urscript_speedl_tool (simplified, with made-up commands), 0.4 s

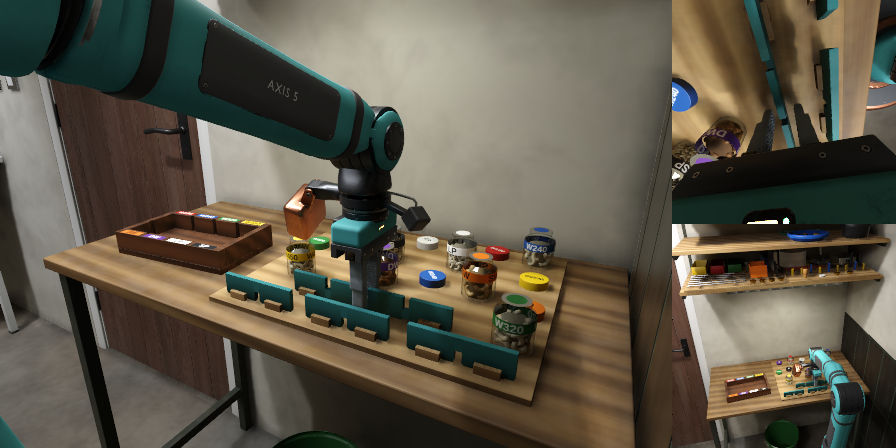R 37 297 568, 0 100 0, -53 0 -85, 28. Camera 331, -1 31 95, 100 2 0

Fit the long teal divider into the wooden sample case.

speedl(in_tool([0.001, 0.001, 0.002, 0.00, 0.00, 0.00]), a=5)
rq_move(255)
